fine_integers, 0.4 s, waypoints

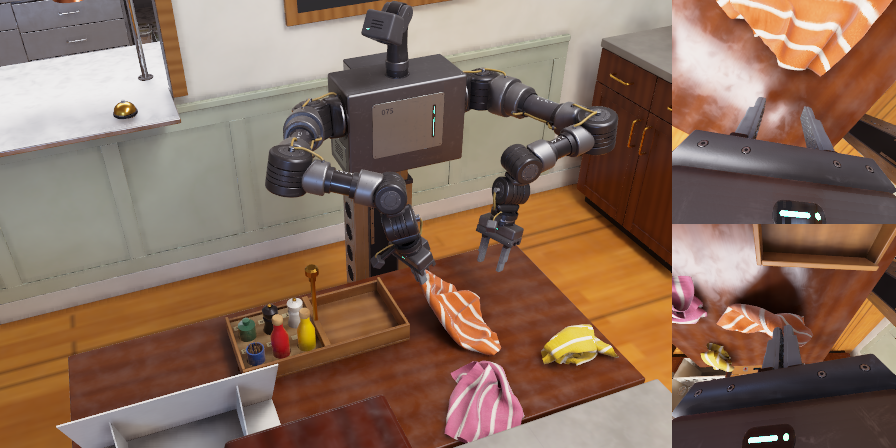R 525 -132 163, -9 32 -94, -96 -30 -1, 3. L 471 97 107, 10 -24 -96, -91 -42 1, 50. Base. Camera 1743 -709 1272, -78 24 -57, 32 95 -4
52528,-13201,16339,-23424,17259,3924,251,47142,9693,10706,25052,-16032,3307,5024,0,0,0

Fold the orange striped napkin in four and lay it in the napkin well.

51334,-17825,17687,-23104,17492,4108,398,47178,9728,10716,25055,-16034,3310,5024,2,0,3
